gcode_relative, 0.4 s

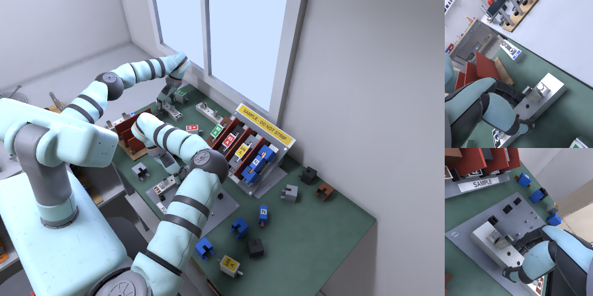R 389 87 27, 0 9 -100, -2 -100 -9, 32, tips 13 17 105, 19 61 106, 3 61 106. L 584 399 20, 11 -1 -99, 99 1 11, 34, tips 13 -16 105, 18 -63 105, 4 -62 105. Base. Camera 144 -422 803, 44 49 -76, 74 -67 0

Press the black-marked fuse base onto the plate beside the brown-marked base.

T1 G91 G1 X2.9 Y-6.3 Z27.2 A0.4 B-0.4 C0.0 S43.9
T1 M100 (thumb) 0.0 -4.5 0.0
T1 M100 (index) -0.3 8.2 -0.8
T1 M100 (middle) -0.1 6.3 -0.8
T2 G91 G1 X-0.5 Y-0.6 Z-1.7 A0.0 B0.0 C0.0 S15.1
T2 M100 (thumb) 0.0 -3.6 -0.9
T2 M100 (index) 0.0 4.2 -0.4
T2 M100 (middle) 0.0 2.8 -0.1
